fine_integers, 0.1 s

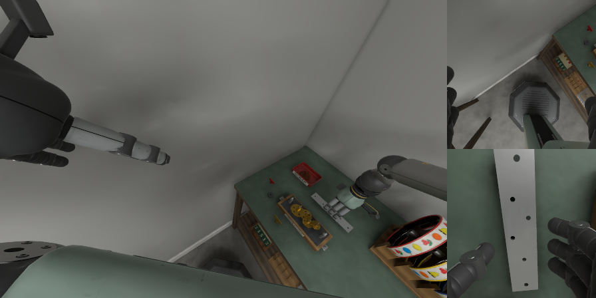R 470 -460 59, -3 4 -100, -63 77 5, 53, tips 0 -37 145, 23 35 147, 0 34 147, -23 35 147. L 243 194 594, 42 0 -91, 0 -100 0, 126, tips 0 76 145, 23 -74 147, 0 -74 147, -23 -74 147. Base. Camera 131 11 751, 66 10 -74, 15 -99 0
46971,-45974,5929,10538,-29449,-731,5314,0,-3653,14525,2303,3467,14651,0,3432,14661,-2303,3472,14651,24330,19354,59359,-30647,-69,-6758,12610,0,7572,14487,2303,-7407,14654,0,-7407,14654,-2303,-7407,14654,0,0,0

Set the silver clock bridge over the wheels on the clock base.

46966,-45966,5573,10537,-29449,-734,5330,0,-3683,14544,2303,3470,14624,0,3492,14673,-2303,3475,14624,24331,19348,59364,-30657,-70,-6748,12610,0,7572,14487,2303,-7407,14654,0,-7407,14654,-2303,-7407,14654,5,-18,3
